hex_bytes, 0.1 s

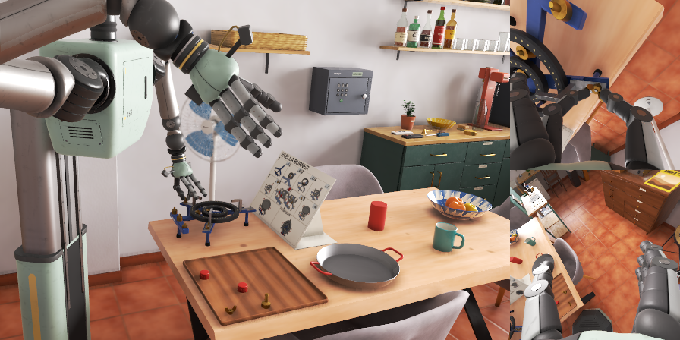R 31 148 762, 80 60 1, -13 19 -97, 126, tips 0 -75 145, 23 74 147, 0 74 147, -23 74 147. L -245 690 1820, 21 97 -14, -72 25 65, 13, tips 0 17 144, 23 -97 134, 0 -14 146, -23 -97 134. Base. Camera 789, 2 29 96, 100 -6 0

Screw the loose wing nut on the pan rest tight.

80080080080080080000080080080080080080080080080080080080080080080080480196BFFF80080080080081E81780080180F80081E817800800800
